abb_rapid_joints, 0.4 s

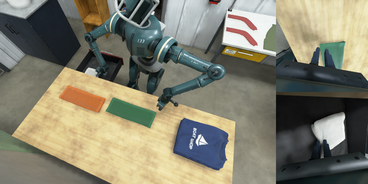R joints 46 51 -119 91 -164 68 72, 297 -416 696, 24 -55 -80, 25 -76 60, 10. L joints 43 100 -83 136 -124 51 138, 258 378 921, 17 0 -98, 98 0 17, 17. Torso joints 492. Base. Camera 652 516 1936, -34 -32 -88, -65 76 -3
T_ROB_R: MoveAbsJ [46.0,50.8,-118.7,91.3,-164.4,68.2,71.5], vmax, fine, tool0;
T_ROB_R: g_MoveTo 9.8;
T_ROB_L: MoveAbsJ [43.4,99.8,-83.4,135.6,-124.1,50.8,138.4], vmax, fine, tool0;
T_ROB_L: g_MoveTo 17.0;
Set_torso [491.8];
Set_base [0.0,0.0,0.0];

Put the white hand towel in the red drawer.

T_ROB_R: MoveAbsJ [60.3,46.3,-143.0,93.0,-164.4,57.8,90.0], vmax, fine, tool0;
T_ROB_R: g_MoveTo 6.3;
T_ROB_L: MoveAbsJ [43.3,99.7,-83.6,135.4,-124.4,50.7,138.6], vmax, fine, tool0;
Set_torso [493.6];
